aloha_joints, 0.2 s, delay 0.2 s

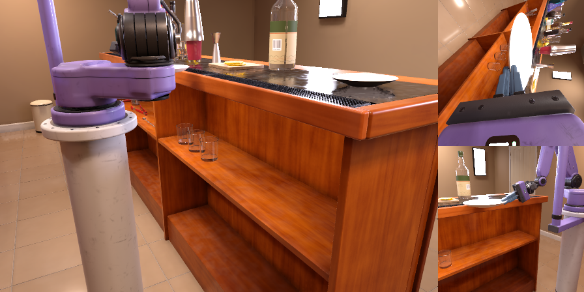R joints 48 -119 22 146 2 -53 89, 226 287 1029, 31 85 -43, 14 41 90, 4. Camera -70 -632 1126, 45 83 -32, 88 -48 -2
[0.830, -2.081, 0.384, 2.555, 0.039, -0.925, 1.551, 0.04]

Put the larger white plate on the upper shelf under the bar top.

[0.803, -2.034, 0.803, 2.435, -0.024, -1.193, 1.554, 0.00]
